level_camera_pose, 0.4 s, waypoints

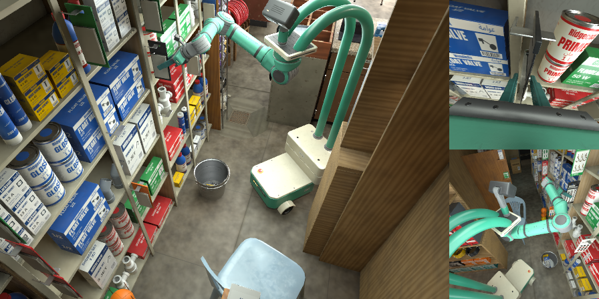R -327 962 1436, -78 57 25, 30 0 95, 33. Camera 2296, 0 75 66, 100 0 0
R418741609422557525530500595033

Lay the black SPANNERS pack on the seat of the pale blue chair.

R418740609422558524530500595021
